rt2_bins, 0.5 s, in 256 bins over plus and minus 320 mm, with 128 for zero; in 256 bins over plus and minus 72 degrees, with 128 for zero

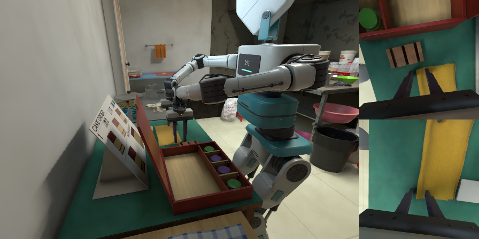R 473 -283 794, 0 0 -100, 99 12 0, 40. L 445 -59 794, 0 0 -100, 99 12 0, 40. Base. Camera 524 790 1260, -8 -92 -38, -99 10 -2

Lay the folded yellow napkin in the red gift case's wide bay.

0 128 128 128 128 128 128 255 128 128 128 128 128 128 246 128 128 128
